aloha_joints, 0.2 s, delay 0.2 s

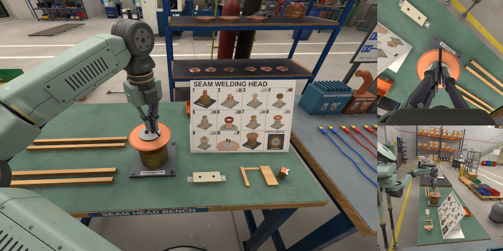R joints -70 109 66 107 64 106 -79, 639 90 213, 0 0 -100, -57 82 0, 5. Torso joints 619. Base. Head -4 40. Camera 241 -5 538, 76 -5 -64, -6 -100 0
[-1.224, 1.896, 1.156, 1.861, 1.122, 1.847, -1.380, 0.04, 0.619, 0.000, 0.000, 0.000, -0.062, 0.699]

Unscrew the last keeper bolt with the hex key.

[-1.318, 1.897, 1.147, 1.902, 1.108, 1.836, -0.758, 0.00, 0.619, 0.000, 0.000, 0.000, -0.064, 0.699]
